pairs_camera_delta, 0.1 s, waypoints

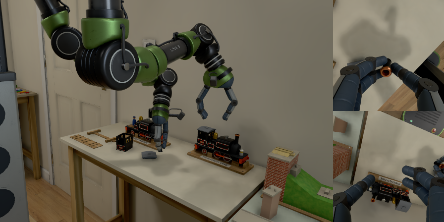R 153 11 843, -4 97 25, -96 -10 25, 46, tips 0 -32 145, 12 31 147, -12 31 147. L -23 123 965, -2 97 25, -20 25 -95, 4, tips 0 11 145, 12 -11 146, -12 -9 146. Base. Camera 452, 4 -97 -25

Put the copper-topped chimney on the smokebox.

R: position x=+0 y=+0 z=+1 rotation rx=-0.2 ry=+0.0 rz=+0.0 grip=-1 thumb thumb_x=+0 thumb_y=+1 thumb_z=+0 index index_x=+0 index_y=+0 index_z=+0 middle middle_x=+0 middle_y=+0 middle_z=+0 | L: position x=-2 y=-28 z=+18 rotation rx=+0.7 ry=+12.0 rz=+0.8 grip=-4 thumb thumb_x=+0 thumb_y=-2 thumb_z=-1 index index_x=+0 index_y=+2 index_z=-1 middle middle_x=+0 middle_y=+2 middle_z=-1 | base forward=+0 left=+0 turn_left=+0.0
